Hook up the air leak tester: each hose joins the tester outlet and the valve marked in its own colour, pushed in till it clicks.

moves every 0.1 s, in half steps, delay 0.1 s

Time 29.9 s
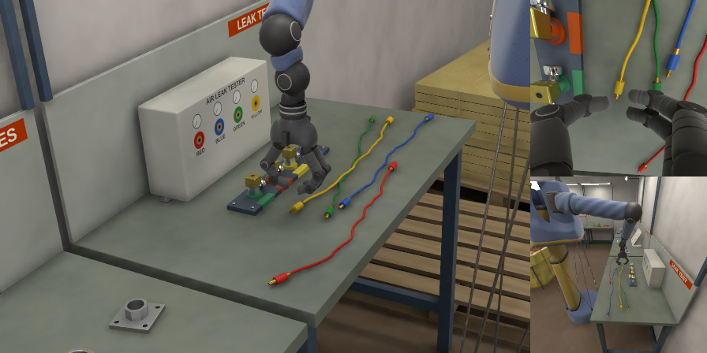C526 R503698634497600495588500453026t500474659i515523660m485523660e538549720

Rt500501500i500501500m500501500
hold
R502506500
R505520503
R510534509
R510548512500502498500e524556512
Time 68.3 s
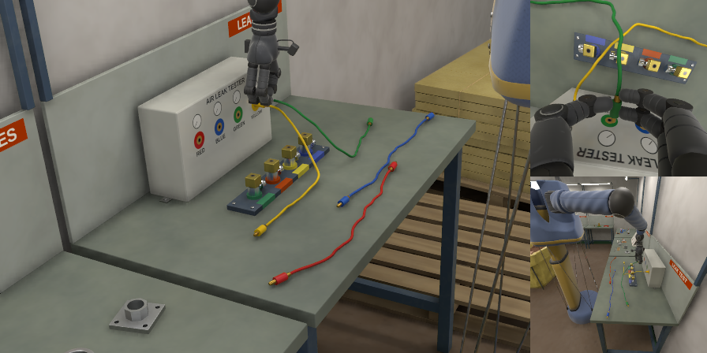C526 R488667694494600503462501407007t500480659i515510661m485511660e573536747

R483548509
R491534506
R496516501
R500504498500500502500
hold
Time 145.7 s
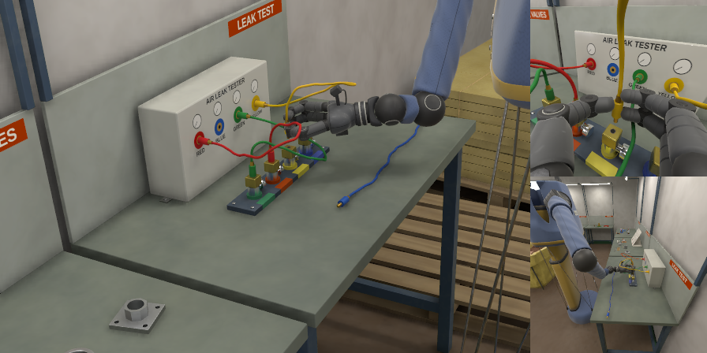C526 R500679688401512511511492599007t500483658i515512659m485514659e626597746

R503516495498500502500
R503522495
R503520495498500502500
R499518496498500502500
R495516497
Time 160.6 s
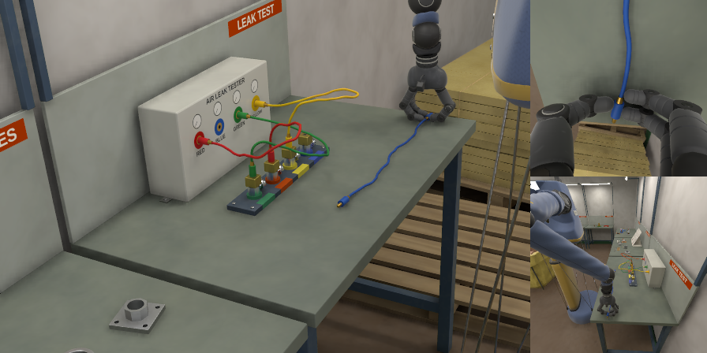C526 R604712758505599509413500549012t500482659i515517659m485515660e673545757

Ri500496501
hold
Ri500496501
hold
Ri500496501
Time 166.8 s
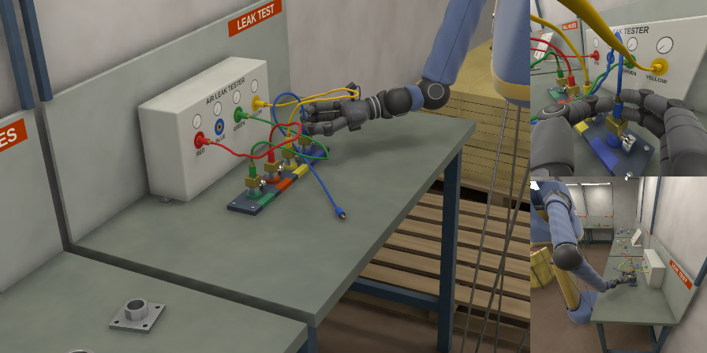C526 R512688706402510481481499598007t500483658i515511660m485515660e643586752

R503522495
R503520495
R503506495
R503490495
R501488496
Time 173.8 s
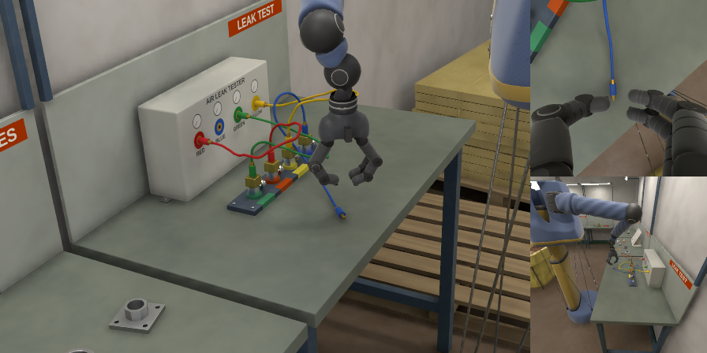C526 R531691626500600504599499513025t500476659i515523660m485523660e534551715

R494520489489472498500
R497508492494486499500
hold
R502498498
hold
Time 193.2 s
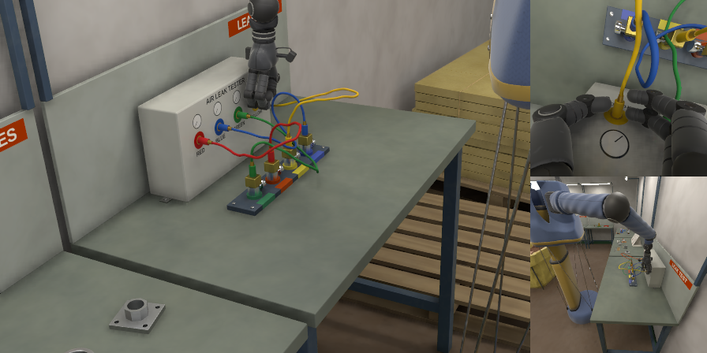C526 R488678722494600503462501408018t500479658i515520660m485521660e583540751

Rt500502500i500495500m500496500
Rt500502500i500495500m500496500
Rt500503500i500499500m500495500
Rt500499500i500499500m500499500
Rt500504497i500495497m500496498
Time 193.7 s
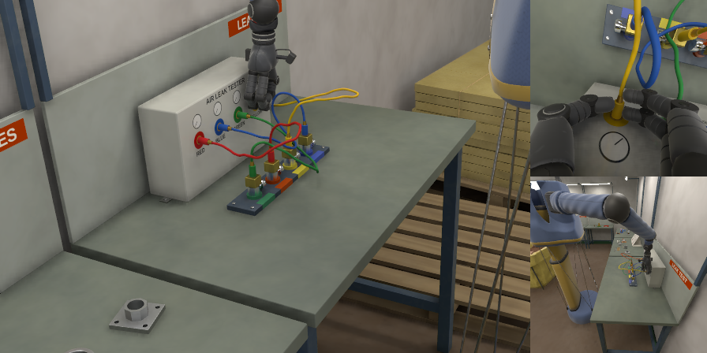C526 R488679722494600503462501408010t500483659i515515660m485516660e582541751

Rt500509495i500491496m500492496
Rt500512493i500489494m500490495
hold
Rt500511494i500490495m500490495
hold
Ri500489495
Rt500511494
R496496501
R489496506
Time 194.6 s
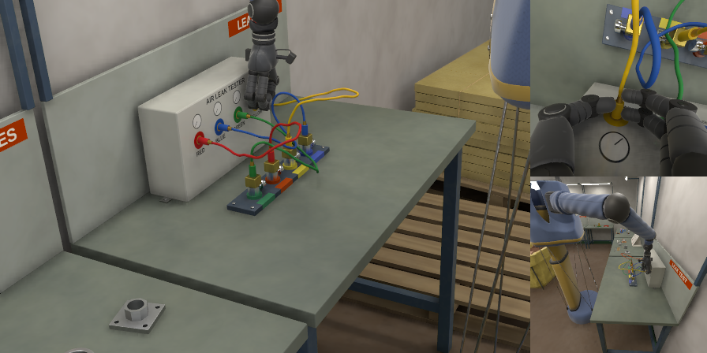C526 R488679722494600503462501408007t500484658i515513660m485514659e582541751

R483496509
R480496512
R480496512
R482496511
R494496503
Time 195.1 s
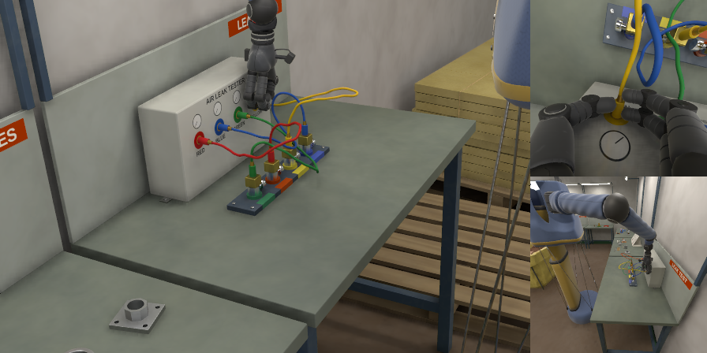C526 R487679722494600503462501407007t500485658i515514660m485515659e581541750

R508496497
R509496494
hold
hold
R505496495
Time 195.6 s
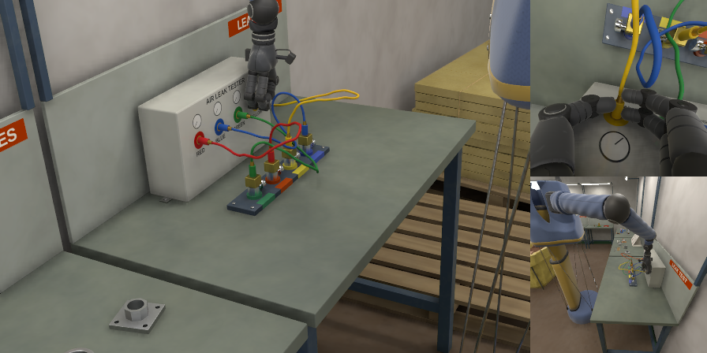C526 R487679722494600503462501408007t500485658i515513660m485515659e583541751

hold
R504496497t500510494i500490495m500491496
R500496498t500503497i500497497m500497498
R498498500t500495500i500506500m500505500e493498497
R500498500t500491501i500509500m500508501
Rt500491501i500510500m500509501
R501496496i500506500
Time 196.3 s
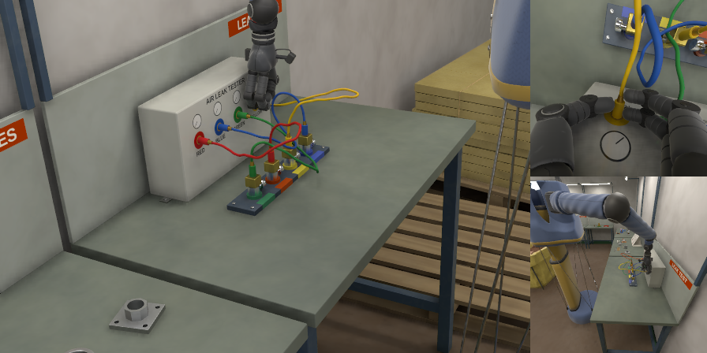C526 R487679722494600503462501408015t500481658i515518660m485518660e582540751

R501490496t500495500i500505500m500505500
R503482495t500490500i500510500m500510499
R505472495
R507456493m500506500
R509438492
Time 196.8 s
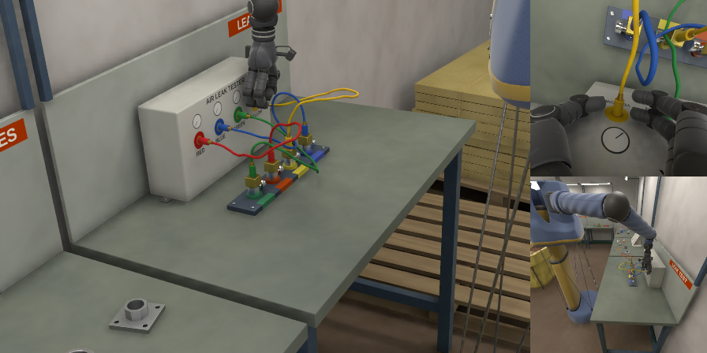C526 R488676722494600503462501408040t500468659i515530660m485531660e583539751

R513424492e518466509
R516414489e522460508
R518406487e524462508
R520402484e528462509
R522402484e523462506
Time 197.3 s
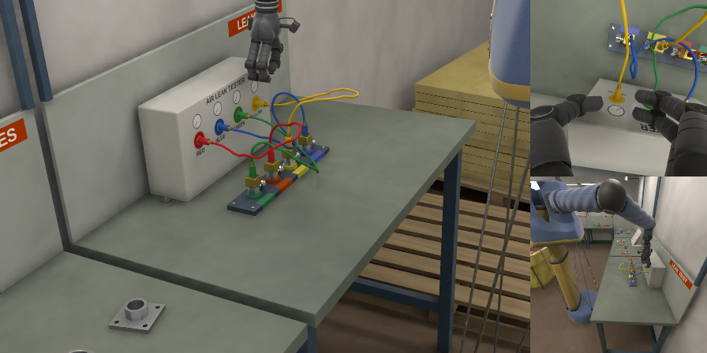C526 R491655720493600504462501408045t500465659i515533660m485533660e590529754

R524402484e525462506
R524404484e523466504
R520418484e516466501
R514438487e510458498
R509464492e501468496
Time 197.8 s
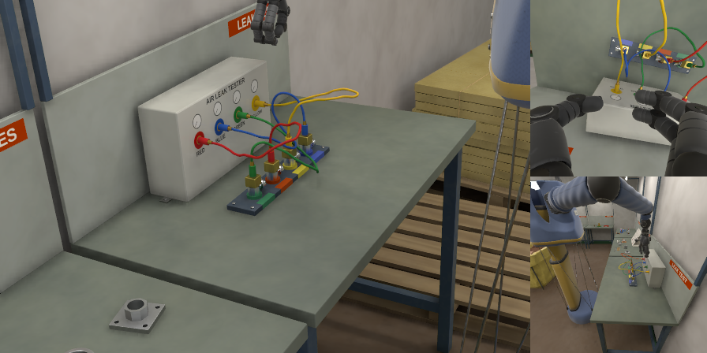C526 R497631717493600504462501408045t500465659i515533660m485533660e598519756

R503482495e497484496
hold
hold
hold
hold
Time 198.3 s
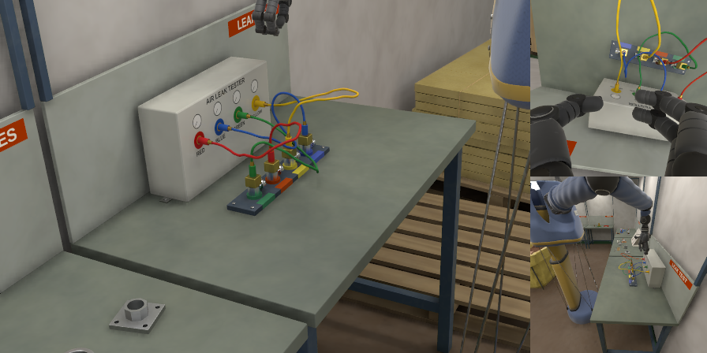C526 R498627716494600503462501408045t500465659i515533660m485533660e598514755

hold
hold
hold
hold
hold
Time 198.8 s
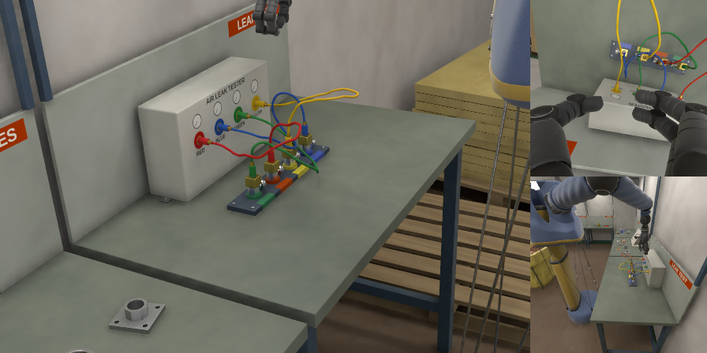C526 R498627716494600503462501408045t500465659i515533660m485533660e598513755

hold
hold
hold
hold
hold
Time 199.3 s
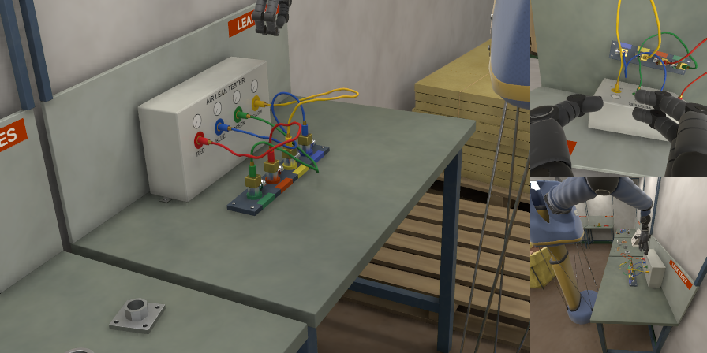C526 R498627716494600503462501408045t500465659i515533660m485533660e598513755

done
